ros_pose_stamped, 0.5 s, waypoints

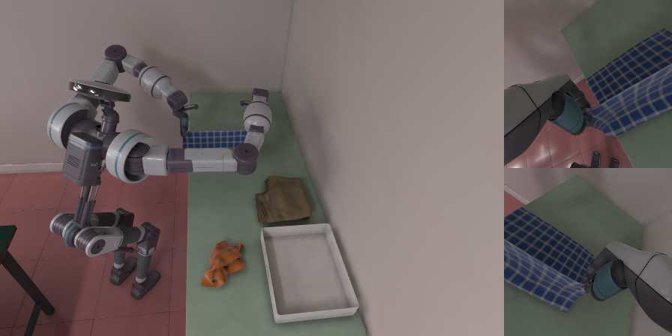R 783 -415 180, -26 -20 -95, 75 58 -32, 0, tips 19 54 151, 31 66 154, 6 68 154. L 534 -103 167, -27 -20 -94, -75 -57 34, 0, tips 21 -52 151, 29 -67 154, 6 -66 152. Base. Camera -644 -1141 1371, 65 32 -69, 49 -87 6
right_pose: {position: {x: 0.7832, y: -0.4151, z: 0.1796}, orientation: {x: -0.436, y: -0.885, z: 0.147, w: 0.074}}
right_gripper: {position: 0.0000}
right_thumb: {thumb_x: 0.0186, thumb_y: 0.0537, thumb_z: 0.1511}
right_index: {index_x: 0.0307, index_y: 0.0659, index_z: 0.1536}
right_middle: {middle_x: 0.0056, middle_y: 0.0676, middle_z: 0.1537}
left_pose: {position: {x: 0.5343, y: -0.1032, z: 0.1666}, orientation: {x: 0.882, y: -0.439, z: -0.080, w: 0.152}}
left_gripper: {position: 0.0000}
left_thumb: {thumb_x: 0.0210, thumb_y: -0.0515, thumb_z: 0.1507}
left_index: {index_x: 0.0286, index_y: -0.0673, index_z: 0.1536}
left_middle: {middle_x: 0.0057, middle_y: -0.0658, middle_z: 0.1524}
base: {forward: 0.0000, left: 0.0000, turn_left: 0.000}

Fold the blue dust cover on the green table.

right_pose: {position: {x: 0.8229, y: -0.3851, z: 0.1510}, orientation: {x: -0.434, y: -0.876, z: 0.190, w: 0.094}}
right_thumb: {thumb_x: 0.0245, thumb_y: 0.0715, thumb_z: 0.1443}
right_index: {index_x: 0.0294, index_y: 0.0536, index_z: 0.1484}
right_middle: {middle_x: 0.0063, middle_y: 0.0604, middle_z: 0.1504}
left_pose: {position: {x: 0.5721, y: -0.0742, z: 0.1404}, orientation: {x: 0.874, y: -0.433, z: -0.098, w: 0.195}}
left_thumb: {thumb_x: 0.0240, thumb_y: -0.0681, thumb_z: 0.1439}
left_index: {index_x: 0.0291, index_y: -0.0539, index_z: 0.1483}
left_middle: {middle_x: 0.0061, middle_y: -0.0619, middle_z: 0.1505}
base: {forward: 0.0000, left: 0.0001, turn_left: 0.000}
